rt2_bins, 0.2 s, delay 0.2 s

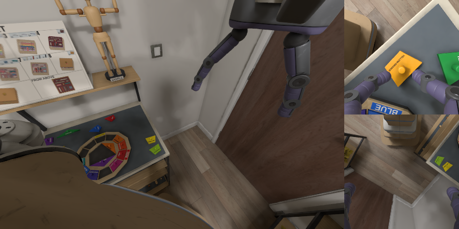R 283 23 530, 0 0 -100, 0 100 0, 126, tips 0 -74 146, 0 74 147. L -81 542 62, -14 -4 -99, -32 95 0, 29, tips 0 23 146, 0 -23 147. Base. Camera 84 42 652, 61 33 -72, 48 -88 0

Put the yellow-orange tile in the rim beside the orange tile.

0 128 128 128 128 128 128 0 128 128 128 128 128 128 128 128 122 128 128 128 234 128 126 128 128 131 128 128 128 128
